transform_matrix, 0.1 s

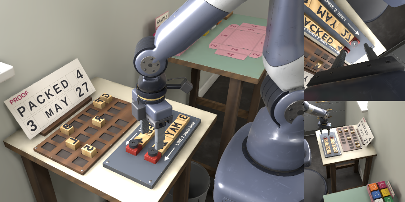R 338 150 90, 0 0 -100, -87 49 -1, 60. Base. Camera 37 655 607, 42 -71 -57, -86 -50 -1
matrix: -0.487 -0.873 0.005 0.338 -0.873 0.487 -0.003 0.150 0.000 -0.006 -1.000 0.090; gripper: 0.060
base: 0.000 0.000 0.000

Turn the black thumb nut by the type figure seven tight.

matrix: -0.487 -0.874 0.002 0.351 -0.874 0.487 -0.003 0.153 0.002 -0.004 -1.000 0.130
